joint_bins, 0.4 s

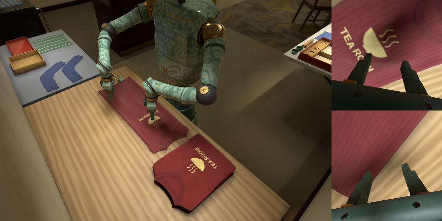R joints 73 28 -92 85 99 -91 -53, 481 -134 114, 1 0 -100, 65 76 1, 55. L joints 66 40 -92 111 92 -95 62, 375 156 107, 0 0 -100, 66 75 0, 55. Torso joints 419. Base. Camera 810 786 949, -44 -52 -73, -77 64 0

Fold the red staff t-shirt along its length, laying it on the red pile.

122 98 127 114 122 125 91 129 123 97 115 133 117 119 228 127 128 128 128 128
